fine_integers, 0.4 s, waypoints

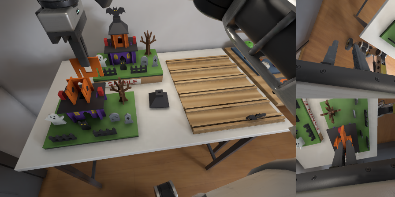R 438 44 239, -1 0 -100, -99 15 1, 5. L 329 402 167, 0 0 -100, 17 -98 0, 34. Base. Head -17 50. Camera 114 -23 438, 61 -19 -77, -29 -96 0
43826,4387,23909,20447,-23777,-31,464,32931,40164,16713,31252,2743,-15,3416,0,0,0,-2964,8738

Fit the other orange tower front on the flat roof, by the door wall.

44301,10158,21490,20490,-23824,-21,0,32927,40171,16701,31239,2742,-18,3416,-1,0,0,-2963,8733
